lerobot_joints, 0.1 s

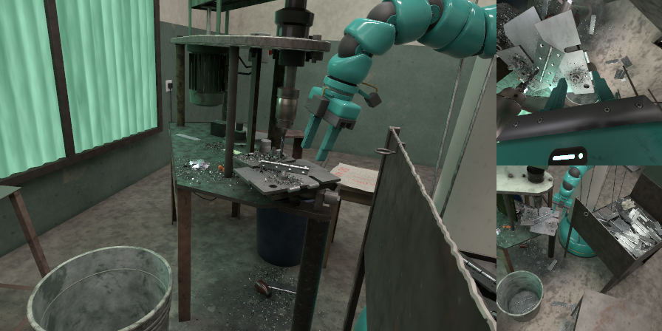R joints 88 -8 18 34 25 -30 -19, 99 -458 710, -3 -23 -97, 72 67 -18, 48. Torso joints 761. Camera 757 -403 898, -90 -28 -35, -32 95 7
{"j1.pos": 88.3, "j2.pos": -8.3, "j3.pos": 17.5, "j4.pos": 33.7, "j5.pos": 25.0, "j6.pos": -30.5, "j7.pos": -18.6, "grip.pos": 43, "t1.pos": 761.4}

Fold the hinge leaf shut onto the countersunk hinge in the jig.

{"j1.pos": 100.3, "j2.pos": -9.2, "j3.pos": 18.5, "j4.pos": 33.5, "j5.pos": 28.4, "j6.pos": -27.6, "j7.pos": -21.1, "grip.pos": 43, "t1.pos": 761.9}
